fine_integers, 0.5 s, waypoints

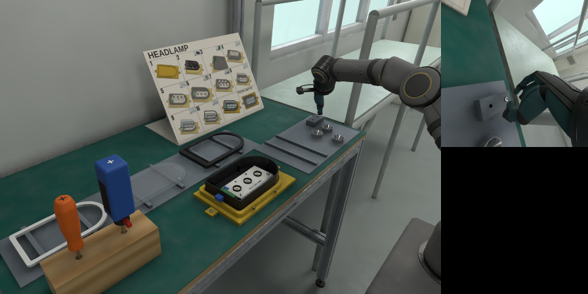R 573 -353 36, -14 -9 -99, 53 -85 0, 10, tips 14 23 91, 15 55 92, 6 36 62. Base. Camera 114 643 507, 59 -63 -51, -73 -69 1
57259,-35300,3588,29608,8489,-2506,1000,1444,2320,9069,1479,5517,9157,566,3645,6175,0,0,0

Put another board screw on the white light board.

57299,-35253,1599,29610,8488,-2506,1013,1446,2300,9072,1482,5523,9153,565,3654,6161,-1,10,0
